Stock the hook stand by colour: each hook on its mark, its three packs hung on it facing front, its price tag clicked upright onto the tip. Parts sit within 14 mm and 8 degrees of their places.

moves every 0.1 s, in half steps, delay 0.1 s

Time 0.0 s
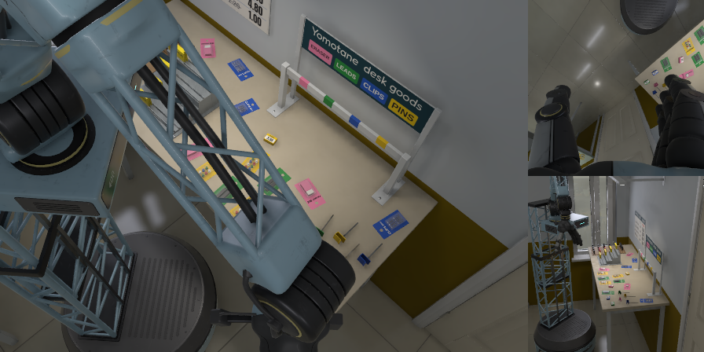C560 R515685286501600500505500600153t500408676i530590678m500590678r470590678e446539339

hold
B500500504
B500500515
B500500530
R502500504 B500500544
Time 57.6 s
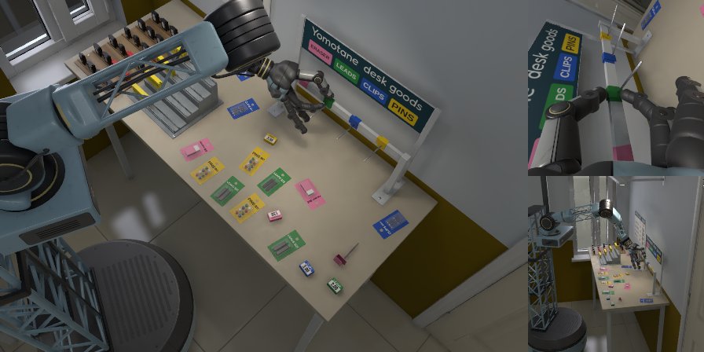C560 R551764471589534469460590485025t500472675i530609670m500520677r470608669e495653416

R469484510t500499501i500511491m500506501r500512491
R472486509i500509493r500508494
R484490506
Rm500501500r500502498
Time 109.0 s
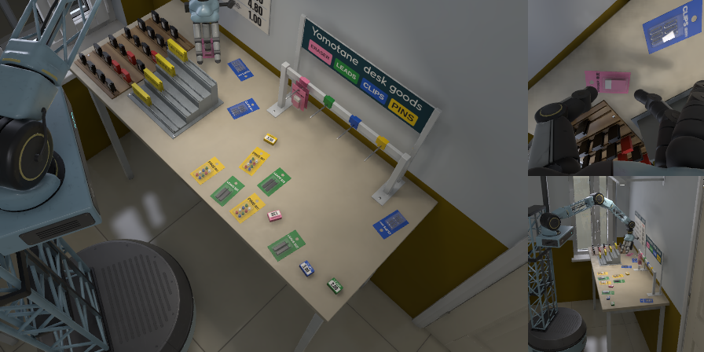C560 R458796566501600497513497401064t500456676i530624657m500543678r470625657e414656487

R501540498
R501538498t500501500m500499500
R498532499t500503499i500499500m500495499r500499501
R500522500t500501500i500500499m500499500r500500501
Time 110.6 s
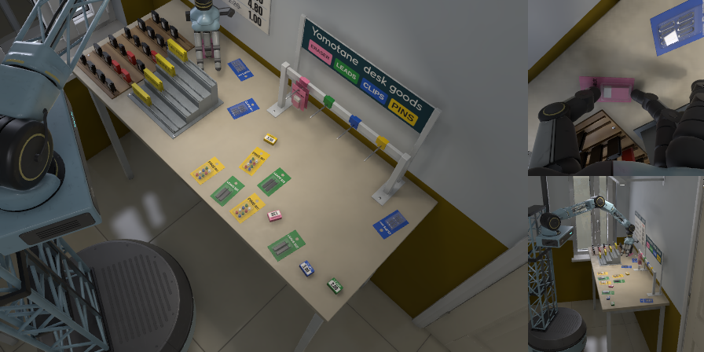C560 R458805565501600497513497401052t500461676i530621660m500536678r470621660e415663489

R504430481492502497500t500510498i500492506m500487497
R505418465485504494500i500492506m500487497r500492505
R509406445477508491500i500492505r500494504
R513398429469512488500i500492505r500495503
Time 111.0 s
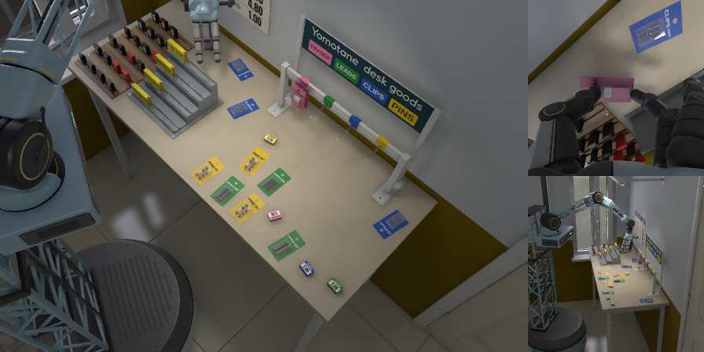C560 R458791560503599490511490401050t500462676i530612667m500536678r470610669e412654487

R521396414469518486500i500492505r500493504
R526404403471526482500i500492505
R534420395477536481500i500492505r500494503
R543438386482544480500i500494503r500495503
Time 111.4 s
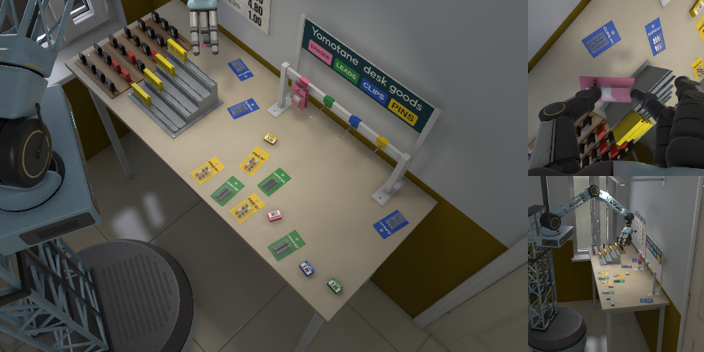C560 R463771542510595471494472404050t500462676i530602673m500536678r470603673e403641485

R554468377489552480500r500495502e472470491
R557496372499558480500e456496504
R558526375509558484500i500498501e450524516
R558546382516554487500i500497501r500497501e471530517
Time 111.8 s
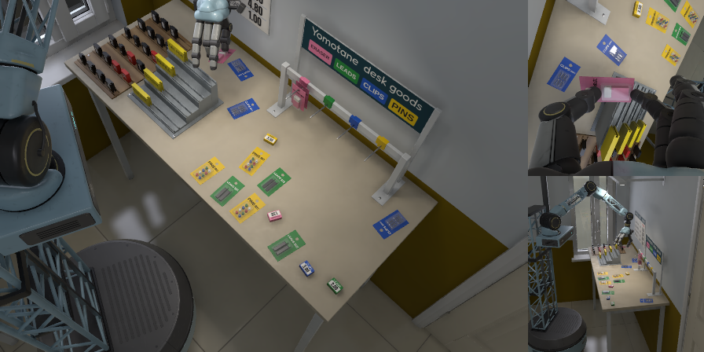C560 R474766518510593465456472415050t500462676i530598675m500536678r470597675e397633483

R560564389521550490500e521516505
R560574393525548496500
R554580401526542501500
R546582413527536504500
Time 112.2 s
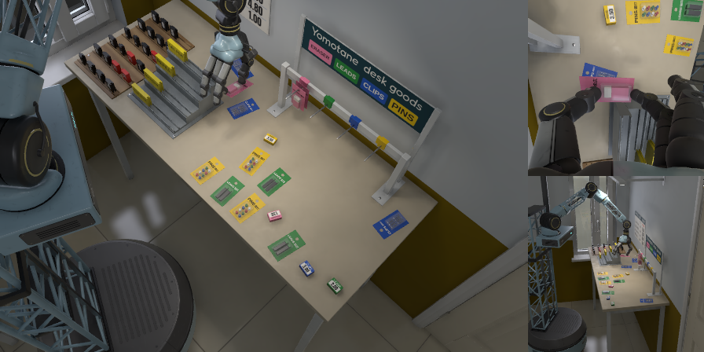C560 R486780496503597477427487433050t500462676i530595676m500536678r470595676e399637484

R539578423525532503500
R535570432522528503500
R526552445519522504500
R520538460515516503500
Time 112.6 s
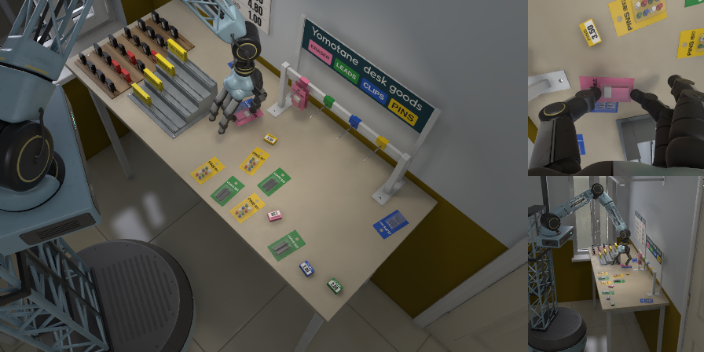C560 R494796481498600493414495449050t500462676i530595676m500536678r470595676e422636478

R510520478509510501500
hold
hold
hold
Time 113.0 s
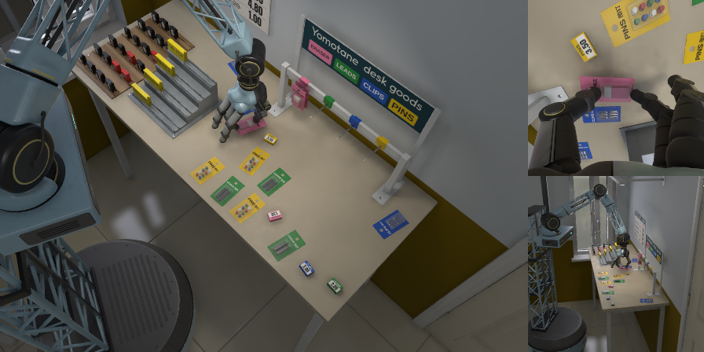C560 R496800477497600499411496454050t500462676i530595676m500536678r470595676e433635473

hold
hold
R500516500
R500530500
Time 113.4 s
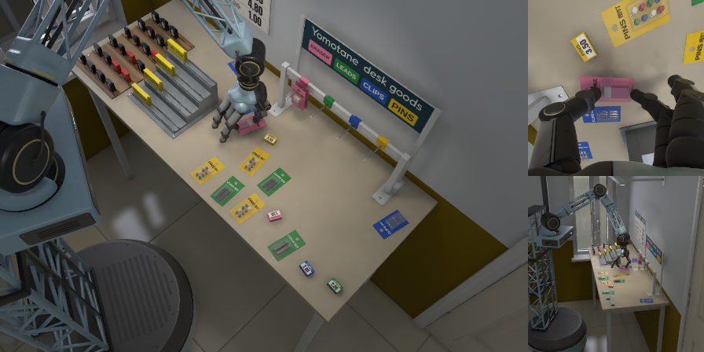C560 R496800477497600499411496454050t500462676i530595676m500536678r470595676e433635473

R500534500
R502522501
R500510500
hold
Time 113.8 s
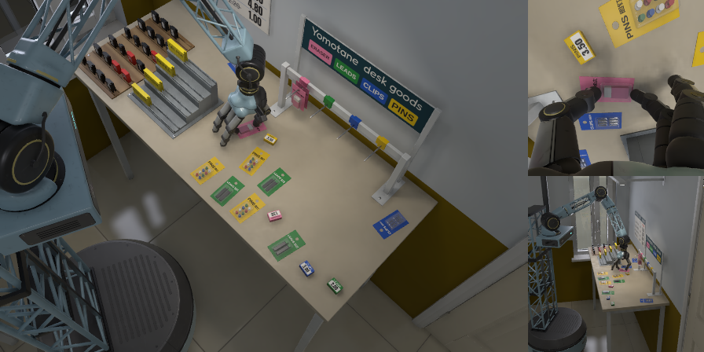C560 R496805477496600498411496454050t500462676i530595676m500536678r470595676e435640474

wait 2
Rt500504499m500493499
Rt500500501m500499500
Rt500499500m500501500
Rt500499500
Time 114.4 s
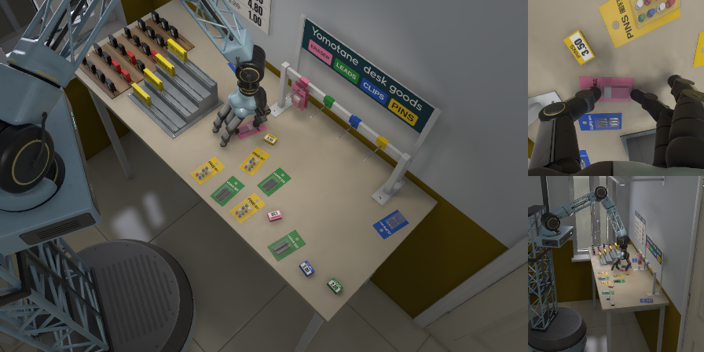C560 R496806477497600499411496454052t500462676i530595676m500536678r470595676e435640474

Rm500501500
Rt500499500m500501500
Rt500495500i500502499m500505500r500502499
Rt500493500i500515492m500506500r500515492
Rt500495500i500520489m500505500r500517491
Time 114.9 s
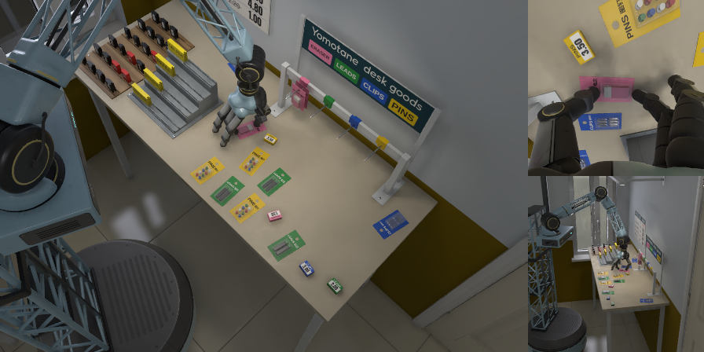C560 R496806477497600499411496454058t500459676i530595676m500540678r470596676e435640474

Ri500522486m500502500r500517490
Ri500516489r500515489
Ri500511491r500513490
Rr500510492
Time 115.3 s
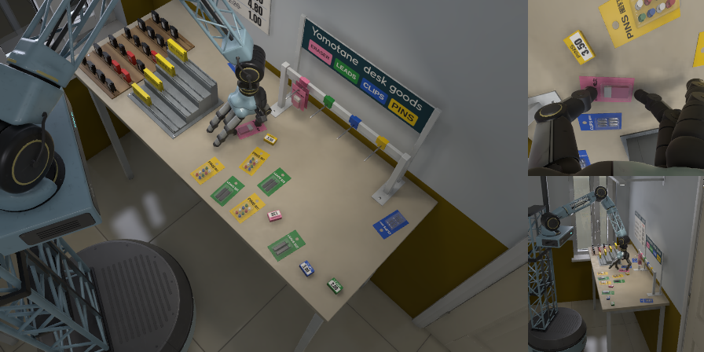C560 R496806477497600499411496454065t500455676i530620661m500543678r470616663e435640474

Ri500503497
Ri500503497
Ri500503497
Ri500503497r500501499
Ri500503497
R500492500i500503497
R500478500i500503497
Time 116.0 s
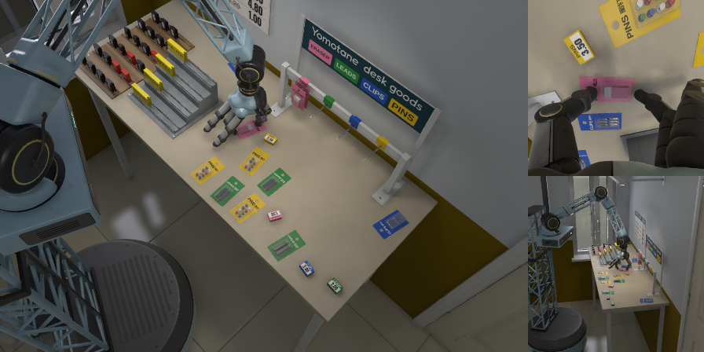C560 R496806477497600499411496454065t500455676i530619662m500543678r470624657e435640474

R500468500i500503497
R500466500i500503497
R500474500i500504496
hold
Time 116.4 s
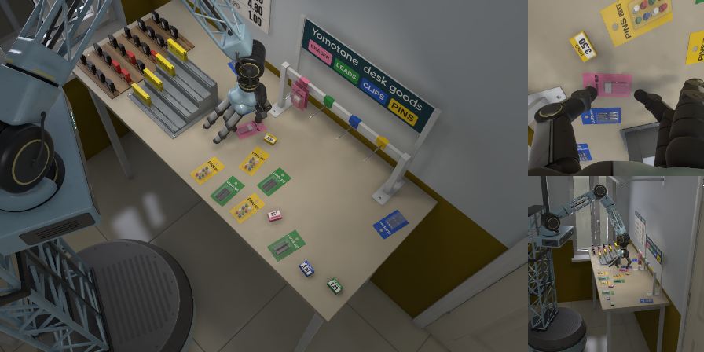C560 R496801477497600499411496454065t500455676i530616664m500543678r470624657e433636473

Ri500506495
hold
hold
R498498499498492499500t500504500i500508493m500496500
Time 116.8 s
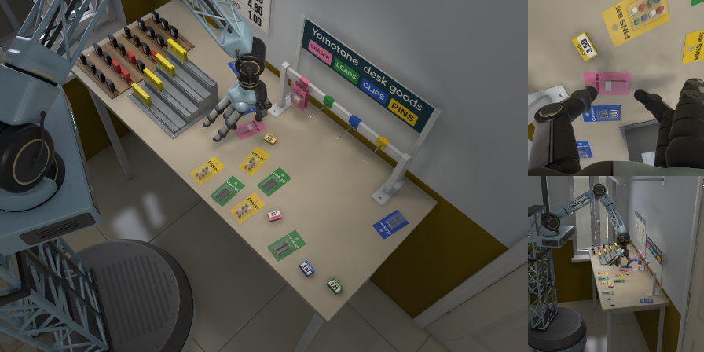C560 R496799477497600499411496454065t500455676i530616664m500543678r470624657e433635473

R498496499497484500500t500507500m500493500
R496492502494476501500t500510500m500490500
R496490502492470501500t500503499i500503497m500495499r500499501
R493490503492462501500t500501500i500503497m500499500r500501500
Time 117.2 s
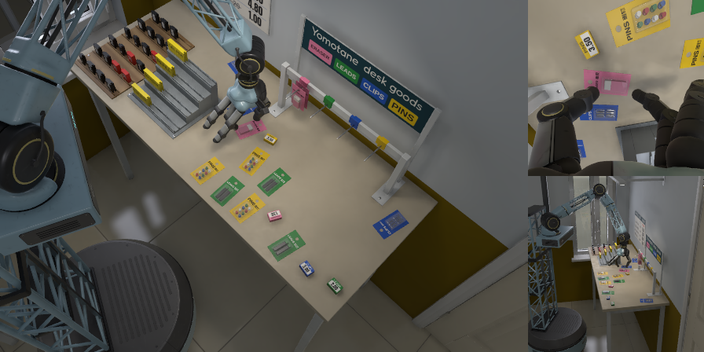C560 R496798477497600497415496448057t500459676i530622660m500539678r470624657e432635473

R494492505491454503500t500502500m500498500
R495492507493446507500t500502500i500503497m500497500r500500501e487504508
R495494507493442510500t500505499i500501499m500492498r500496504e498504503
R498496506496440512500t500502500i500504497m500498500r500499501
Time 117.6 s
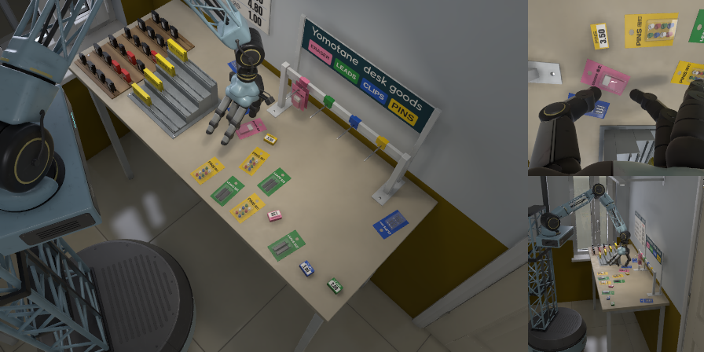C560 R495796478497599489438490423048t500463676i530621660m500534678r470625656e428635475

R500498507499440516500t500502500m500497500
R502500504500440517500t500505499i500502498m500494499r500499501
R502502504503440517500t500501500i500502498m500501500r500502498
R506502502507442517500
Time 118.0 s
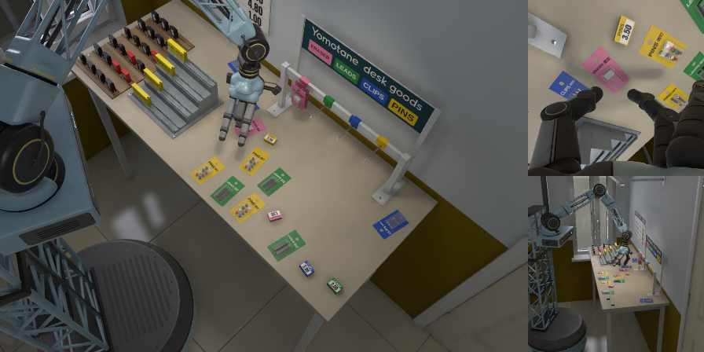C560 R494796479492599485477484404041t500465676i530624658m500529678r470623658e433635473

R508502499509444518500m500505501r500502498
R511502495510448514500
R509502494509454511500r500503497
R506502492510462510500r500503497
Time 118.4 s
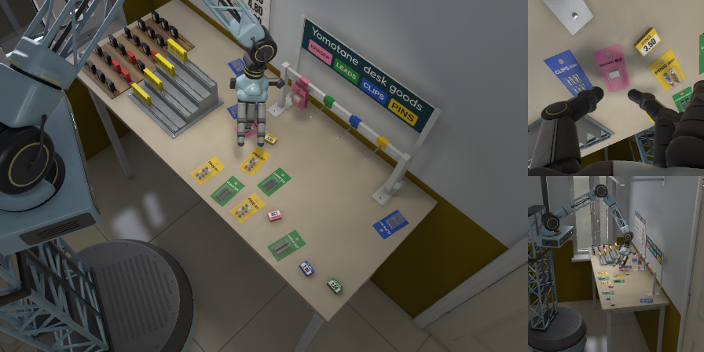C560 R496796479487598486519489403042t500466675i530624657m500532678r470622659e442633467

R507500490509468508500
R506500492505478506500
R503500495505484503500
hold
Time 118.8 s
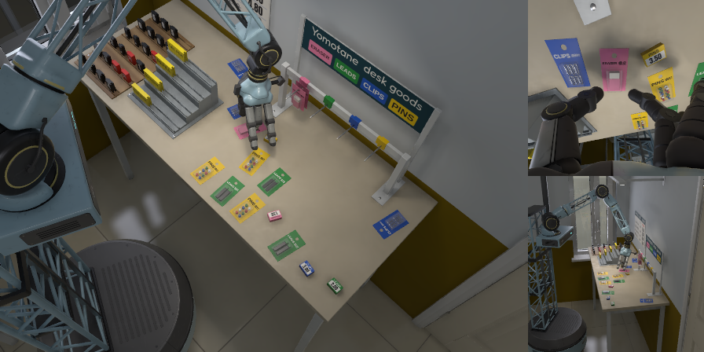C560 R497797478485598488541495409043t500466675i530624657m500532678r470622659e449632462

hold
hold
hold
hold
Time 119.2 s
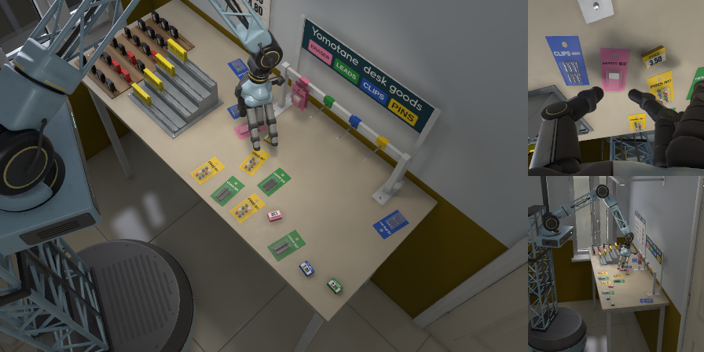C560 R497797477485598489545497411043t500466675i530624657m500532678r470622659e450631461

hold
R499514502
R498530503
R498540503497500500500
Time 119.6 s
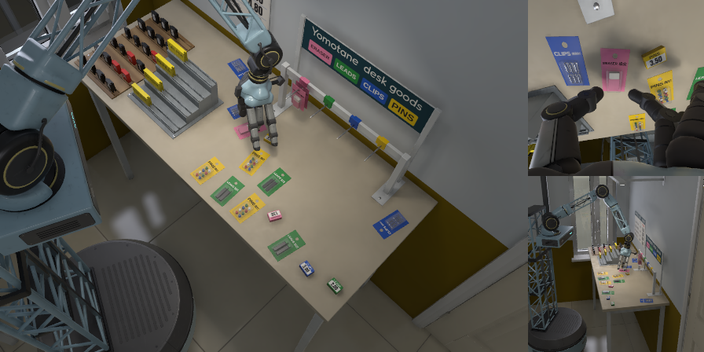C560 R497797477485598489545497411043t500466675i530624657m500532678r470622659e450632461

R499540502t500501500m500499500r500502498
R499532502500500500500i500499501m500497500
R498524499t500505499i500495504m500492498r500499500
Rt500500501i500501500m500499500r500503497
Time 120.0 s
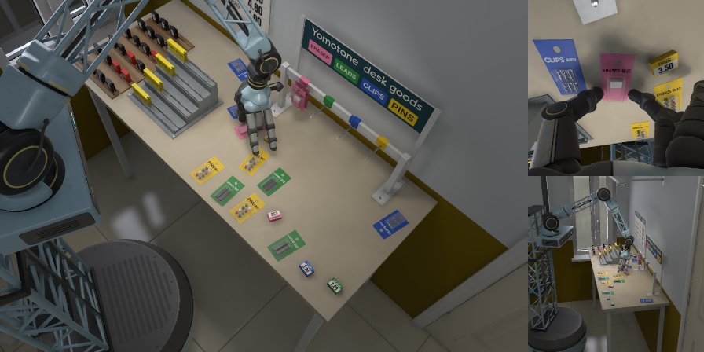C560 R497805478484598488545496411042t500466675i530624657m500532678r470622660e452639463

Rt500500501r500505496
R501504498r500506495
hold
Rt500501500m500499500
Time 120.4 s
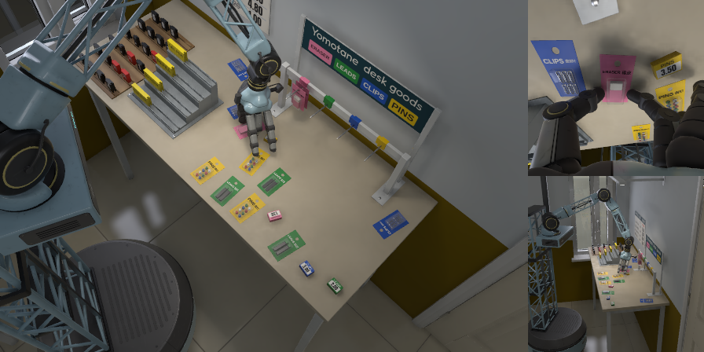C560 R497806478484598489545497411038t500468675i530624657m500529678r470623659e453639463

R501502498t500504500m500496500
R500498497
R500496497t500504500m500496500
Rt500504500m500496500
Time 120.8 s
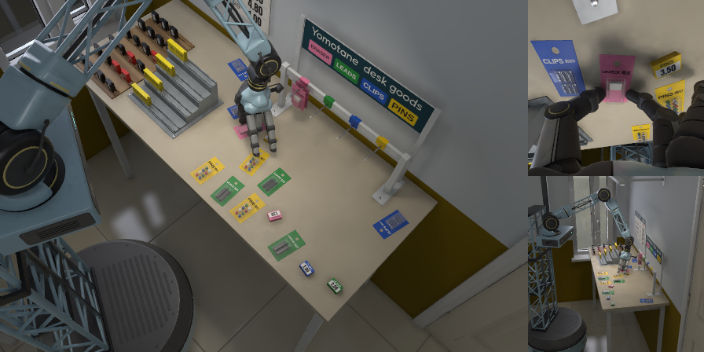C560 R497806478484598488545497411033t500471676i530625657m500527678r470624657e453639463

R500498500t500504500m500496500
Rt500501500m500498500
R500496500t500503499i500496503m500493498r500498502
R500480500t500506498i500493506m500488496r500494505
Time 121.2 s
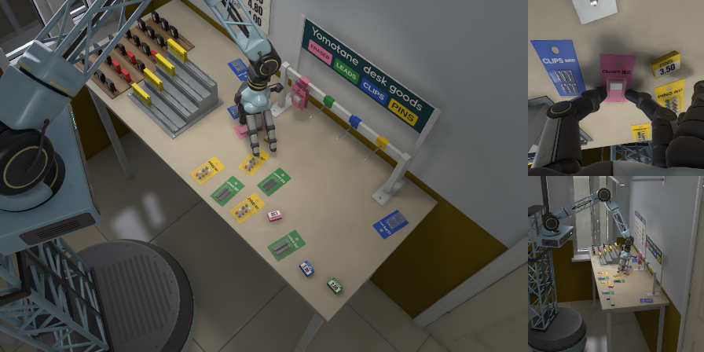C560 R497806478484598488545496411030t500472676i530624657m500526678r470624657e452639463

R498460499498498496500t500507498i500493506r500491508
R498450496496496488500t500509497i500492506m500488496r500491507
R495452494493494478500i500492506r500492506
R493458493490492466500i500492506r500492506e408460534
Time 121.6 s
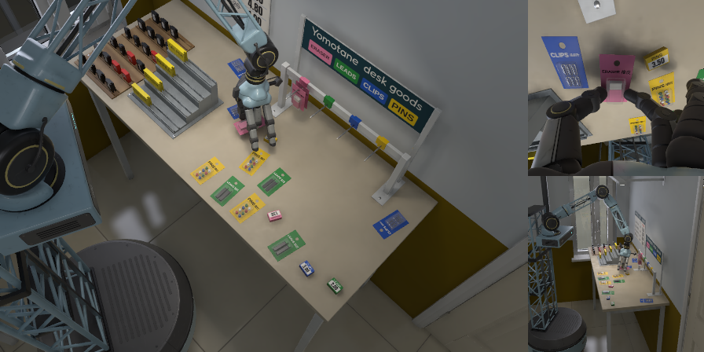C560 R496798478490599487546493412028t500473675i530616664m500524678r470615665e448633463

R493462493487488459500t500508498i500492505r500492505e392466539
R493466493487488459500i500492505r500492505e387480543
R494468491489488460500i500492505r500496503e383492545
R494470491489488460500i500492505r500495503e379504548
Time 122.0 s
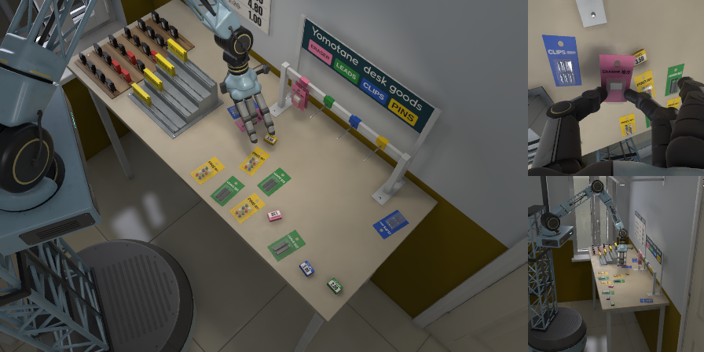C560 R496790476517596479548474416028t500473675i530607670m500524678r470606671e429626470

R495470489490484462500i500492504e379512545
R495470487494480464500i500493503r500499500e377520541
R497472483495478465500i500495502r500499500e372530540
R499470480500472466500i500496502r500498501
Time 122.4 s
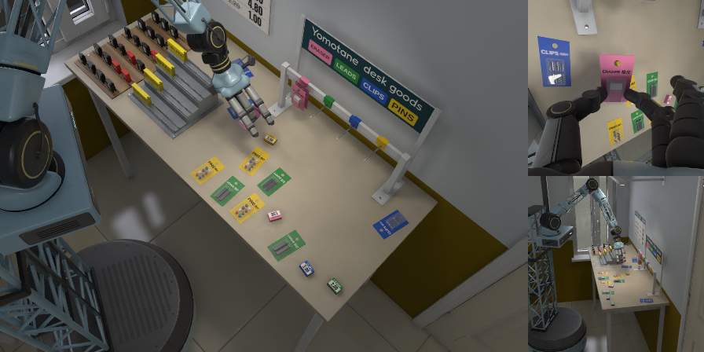C560 R496785474539589478549459423028t500473676i530598675m500524678r470602673e407626477

R502470480506466467500
R507472476515464471500r500496502
R513478475522466479500
R518488474529470486500
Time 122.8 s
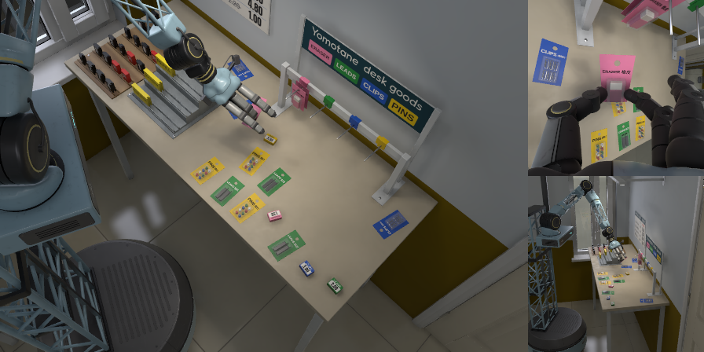C560 R497778469562578496556452433028t500473676i530594676m500524678r470600675e384633483

R522496476534474490500r500498501e534532514
R526502479538478490500e559540517
R526506484542482493500e583548514
R529510486545484492500e597562514
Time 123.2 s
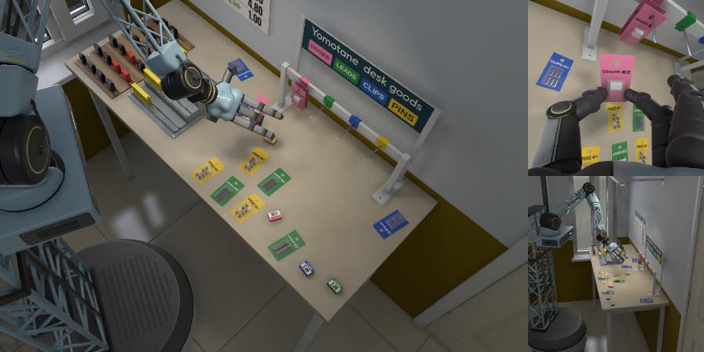C560 R502777466566571525565463433028t500473676i530594677m500524678r470597676e389638485

R534514487548488490500e605582514
R534518490550490488500e610600511
R536520491551492487500e611612504
R536520491552494485500e607622497
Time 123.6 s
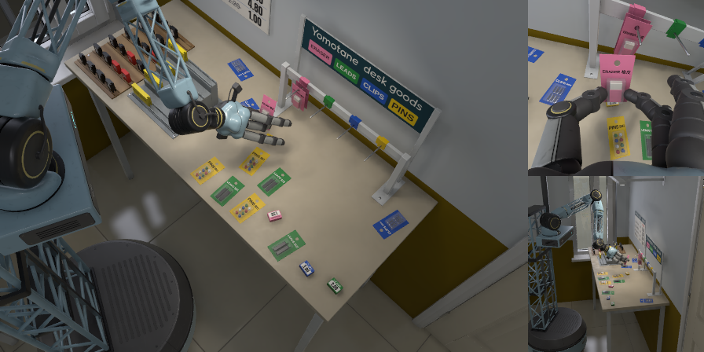C560 R508779465568554550568481429028t500473676i530594677m500524678r470597676e408653488

R535522492550496481500
R531520495544496479500e580618487
R527518497538498480500e553608491
R521516498530498485500e537584492
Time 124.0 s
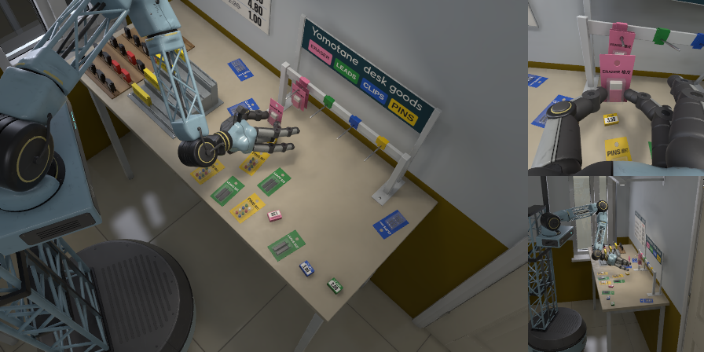C560 R515782464571527565568495427028t500473676i530594677m500524678r470597676e427674487

R516512499521500488500
R508508499513500492500
R504502498508500496500
hold
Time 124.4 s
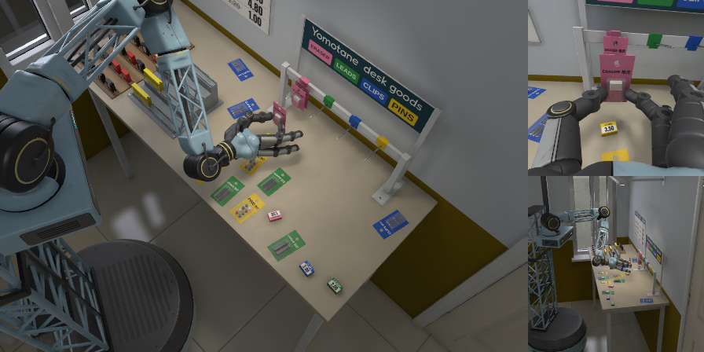C560 R517783464572514568568499427028t500473676i530594677m500524678r470597676e433687485

hold
hold
hold
R506486509501502498500
R511474520501506498500
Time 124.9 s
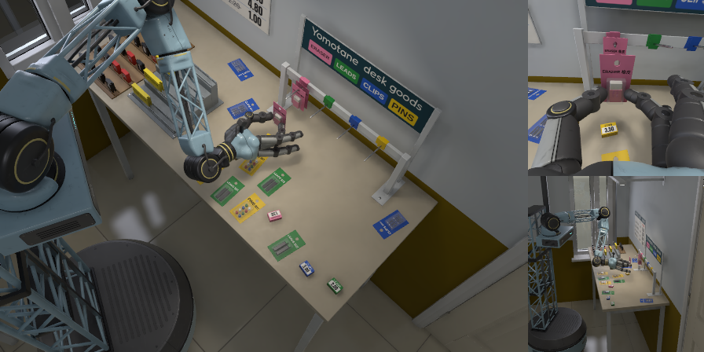C560 R518783464573513568568500427028t500473676i530594677m500524678r470597676e433687485

R514472525501506498500
R516482523e488478504
R520492521
R520498521
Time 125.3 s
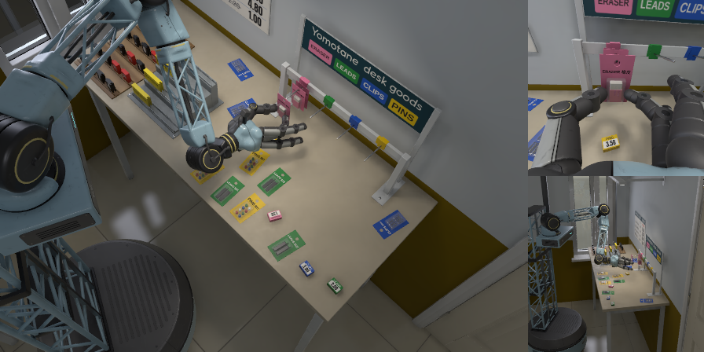C560 R520779468575511566566500425028t500473676i530594677m500524678r470597676e432681485

R526500523500502500500
R531502529
R529502528e500496500
R521504522
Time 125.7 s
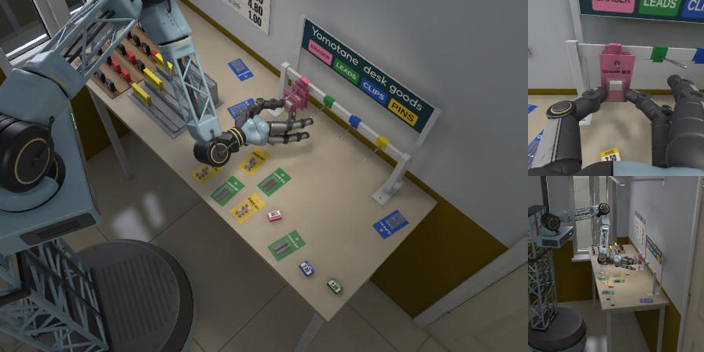C560 R525779473575511565566500424028t500473676i530594677m500524678r470597676e432679485

R509502511
hold
hold
R500500500
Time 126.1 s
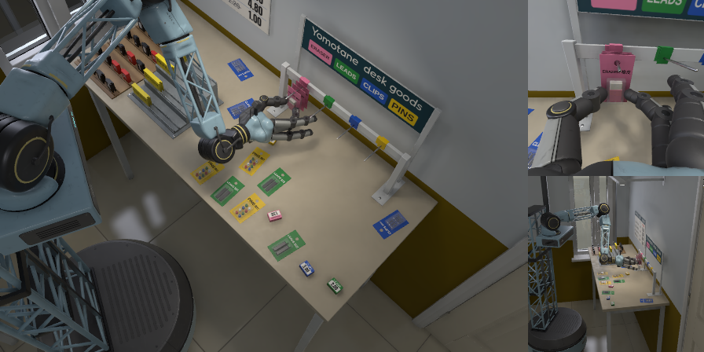C560 R528779476575511565566500424028t500473676i530594677m500524678r470597676e432679485

Rt500506498m500491497
Rt500502499m500497499
Rt500499500m500501500
hold
Rt500499500m500501500
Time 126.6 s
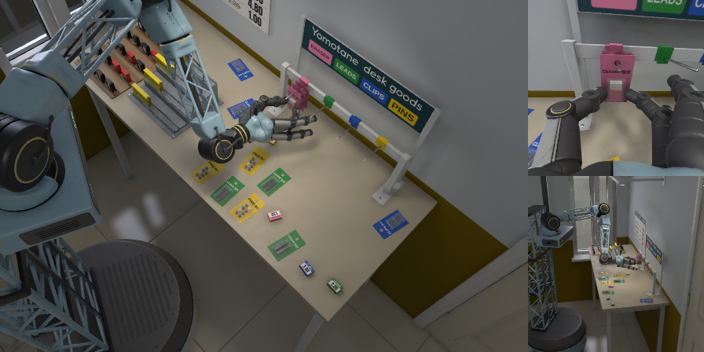C560 R528779476575511565566500424029t500472676i530594677m500525678r470597676e432679485

Rt500499500
Rt500497500m500503500
Rt500496500
Rt500497500i500504498m500503500r500503498
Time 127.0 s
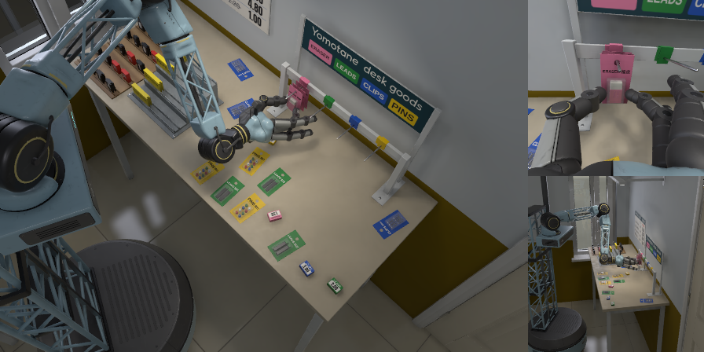C560 R528779476575511565565500424032t500471676i530594677m500526678r470597676e432679485

Ri500516491r500515491
R498500496t500499500i500523486m500502500r500517490
R489500488t500496500i500520488m500505500r500518488
R479500478i500516489r500515489
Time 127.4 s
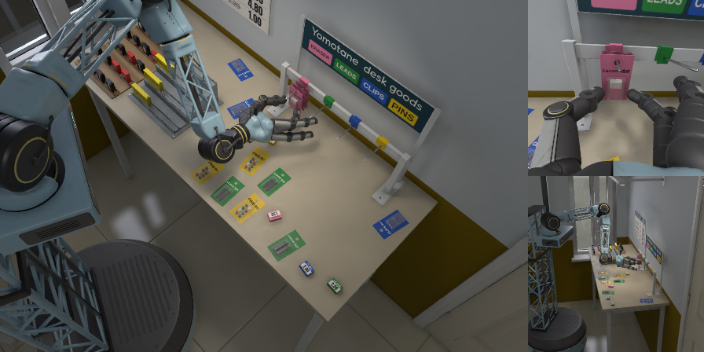C560 R528779476575511565565500424038t500468676i530607670m500529678r470608670e432679485

R474500475t500496500i500510493r500511491
R477500477i500506495e496508502
R486500485r500503497
Ri500502498
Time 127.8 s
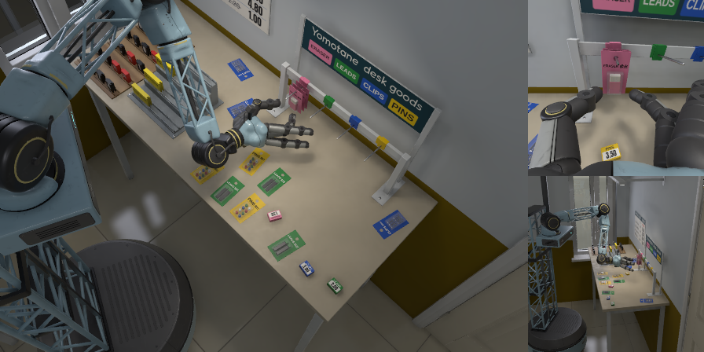C560 R524779472575511565565500424046t500464676i530623659m500534678r470623659e432680485

Rr500501499
hold
R501498498t500502500i500502498m500498500
R497492493495504504500m500496499r500500501
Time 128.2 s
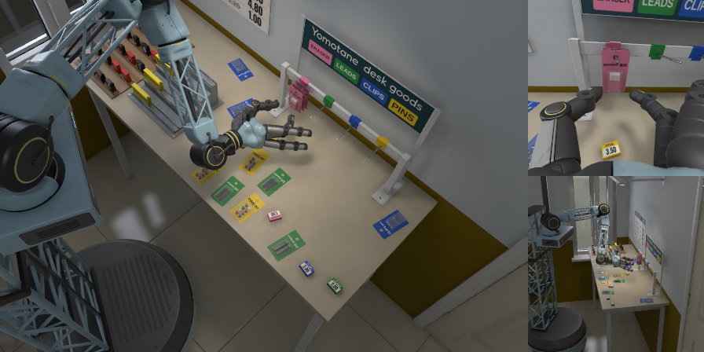C560 R523779471575511565566500424047t500464676i530623659m500534678r470624657e432681485

R494482488489508509500t500505499i500499501m500492498r500495504
R488470482484514516500t500501500i500502498m500499500r500500501
R487464476479518520500i500503497r500501499e454398502
R486458471475520522500r500503497e434390503
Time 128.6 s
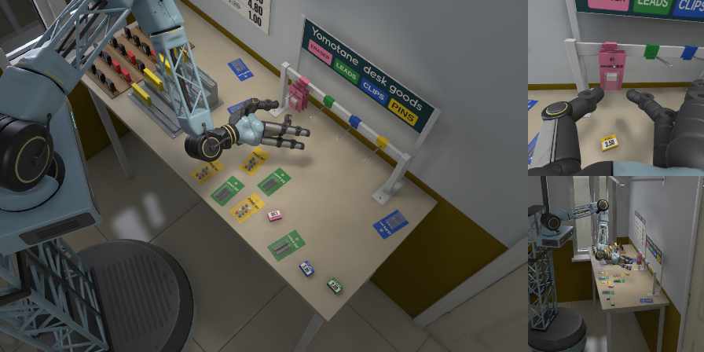C560 R522776468578522558560498420039t500467675i530622660m500529677r470620661e429672486

R483456469473522525500i500504496r500504496e431378494
R484454467473522528500r500504497e442364479
R485458465474520531500m500501500r500503497e457358463
R485462465476520532500r500504496
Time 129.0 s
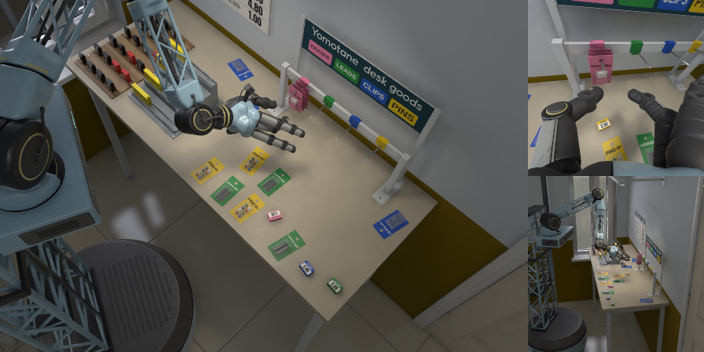C560 R519768462580541544551494414042t500466676i530622660m500531678r470621660e417648484

R485464465477518533500i500503497
R485470463479514534500
R489472460480512535500
R490478462480510535500
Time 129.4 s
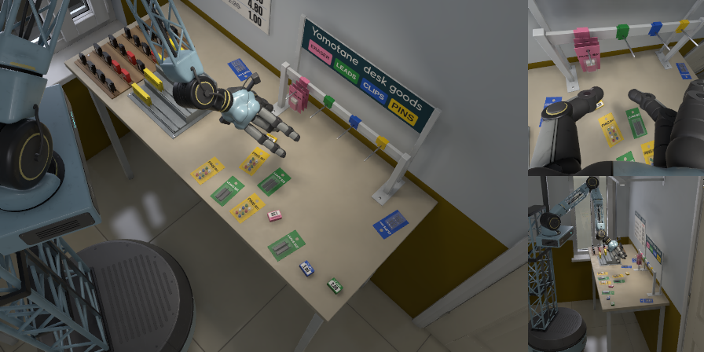C560 R515762455572564527542491410043t500466676i530621660m500532678r470625657e414622473

R491486467482508536500i500503497e539404405
R493492468483504535500
R495494469486502531500
R498498474487500525500i500503497
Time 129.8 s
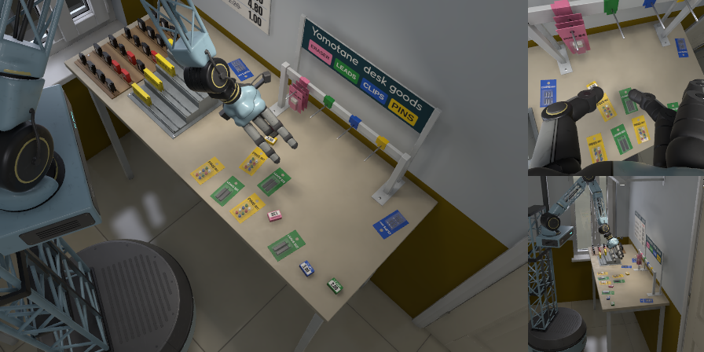C560 R513760446554583514539489409043t500466676i530620661m500532678r470625656e421603455

R499502480490498522500
R500506486491498520500i500503497
R500506483492498519500i500503497
R500508483492498519500i500506494
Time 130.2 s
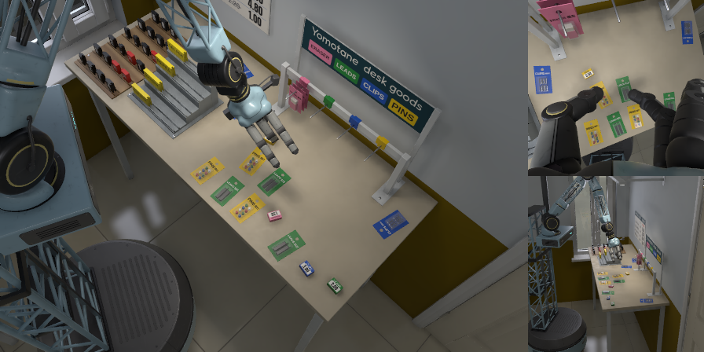C560 R512761442542591507541488410043t500466676i530618663m500532678r470625656e432594440

R500508486492496519500
R502512487493496517500i500507494
R503512485493494517500
R500514486493494517500i500503497
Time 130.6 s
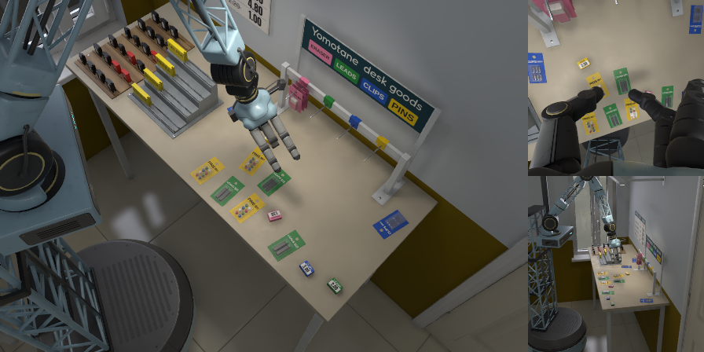C560 R512763439532595503544488411043t500466676i530619662m500532678r470625656e444591425

R501518484492494519500i500503497
R501530481490492522500i500503497e570524441
R505536479488492524500e571534450
R505540479489490526500e570542459
